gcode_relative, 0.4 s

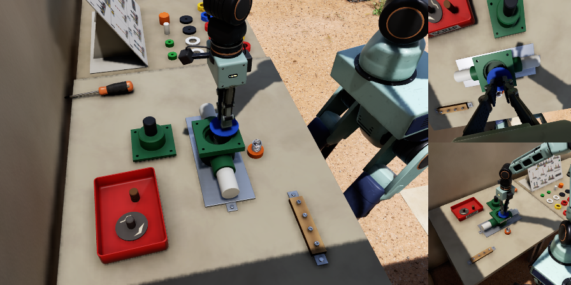R 451 -41 129, -1 0 -100, -15 -99 0, 17. Base. Camera 726 516 717, -27 -62 -74, -92 40 1

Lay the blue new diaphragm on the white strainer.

G91 G1 X14.7 Y2.1 Z-5.6 A-0.2 B0.0 C0.3 S11.2
